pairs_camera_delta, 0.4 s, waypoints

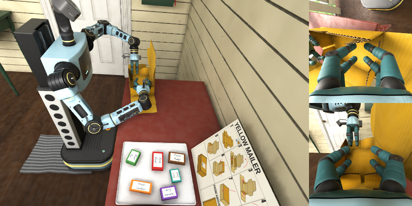R -86 -143 1168, -14 -64 75, 99 -1 17, 46, tips 18 -31 131, 19 31 131, -19 31 131, -19 -31 131. L -151 -235 1316, -1 98 19, -16 -19 97, 15, tips 19 15 131, 19 -17 132, -19 -15 131, -19 15 131. Base. Camera 1594, 8 -72 -69

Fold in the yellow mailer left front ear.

R: position x=+0 y=+4 z=+4 rotation rx=+0.4 ry=-0.8 rz=+0.7 grip=+1 thumb thumb_x=+0 thumb_y=+0 thumb_z=+0 index index_x=+0 index_y=+1 index_z=+0 middle middle_x=+0 middle_y=+1 middle_z=+1 ring ring_x=+0 ring_y=+1 ring_z=+0 | L: position x=+34 y=-89 z=-22 rotation rx=+0.0 ry=+0.4 rz=-0.3 grip=-1 thumb thumb_x=+0 thumb_y=+0 thumb_z=+0 index index_x=+0 index_y=+1 index_z=+0 middle middle_x=+0 middle_y=+0 middle_z=+0 ring ring_x=+0 ring_y=+0 ring_z=+0
